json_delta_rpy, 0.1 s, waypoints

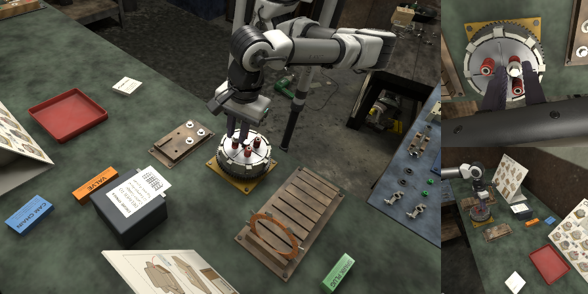R 713 43 118, 0 0 -100, -19 -98 0, 21. Base. Camera 1192 152 610, -64 -20 -74, -36 93 7

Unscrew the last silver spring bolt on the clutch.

{"arm": {"position": {"x": 0.0, "y": -0.4, "z": 0.2}, "rotation": {"roll": 0.0, "pitch": -0.1, "yaw": -43.0}}, "base": {"forward": -0.3, "left": 0.2, "turn_left": 0.0}}
